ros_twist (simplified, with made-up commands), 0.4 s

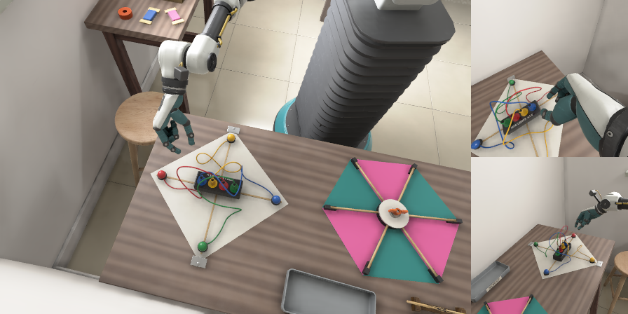R 468 -688 129, 51 46 -73, 48 -85 -20, 15, tips 15 26 124, 15 67 126, 6 44 74, -10 40 66, -22 39 60. Base. Camera 845 -591 785, -46 5 -89, 4 100 4

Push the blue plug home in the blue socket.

finished: true
